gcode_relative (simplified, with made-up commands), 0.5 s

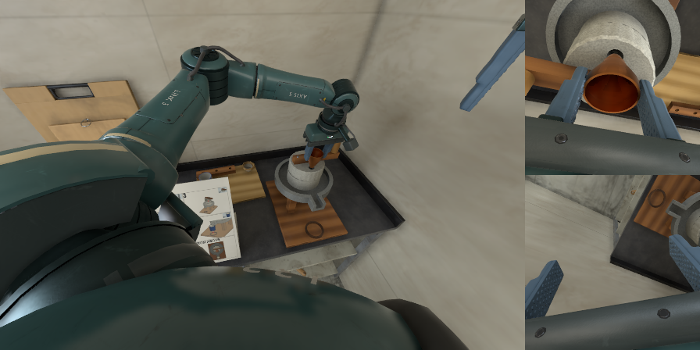R 411 -67 572, 0 0 -100, 0 100 0, 110. L 557 205 290, 14 16 -98, -79 62 -1, 51. Base. Head 39 45. Camera 92 51 653, 55 45 -71, 63 -77 0

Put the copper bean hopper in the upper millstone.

T2 G91 G1 X-0.6 Y-0.6 Z-18.6 A0.0 B0.0 C0.0 S47.8
